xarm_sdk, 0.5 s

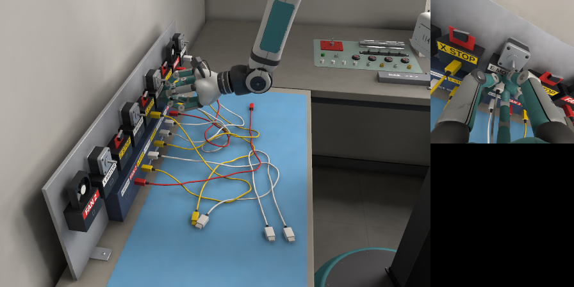R 722 -270 149, 93 -27 -27, -37 -79 -48, 14, tips 0 -14 145, 12 -4 144, 9 11 145, -5 17 145, -15 -12 146. Camera 723 708 688, -10 -80 -59, -99 14 -1
arm.set_servo_cartesian([722.0, -269.9, 149.2, -119.3, -56.3, -81.0])
arm.set_gripper_position(77)
arm.move_thumb(0.0, -14.1, 145.0)
arm.move_index(12.1, -4.0, 144.3)
arm.move_middle(8.6, 10.8, 144.8)
arm.move_ring(-4.7, 16.9, 145.4)
arm.move_little(-15.0, -11.9, 145.9)

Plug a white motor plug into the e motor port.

arm.set_servo_cartesian([706.2, -264.7, 148.5, -112.5, -52.7, -87.1])
arm.set_gripper_position(198)
arm.move_thumb(0.0, -26.1, 146.7)
arm.move_index(24.4, -8.0, 146.9)
arm.move_middle(15.1, 21.0, 146.4)
arm.move_ring(-16.8, 21.8, 146.6)
arm.move_little(-26.0, -7.5, 146.6)
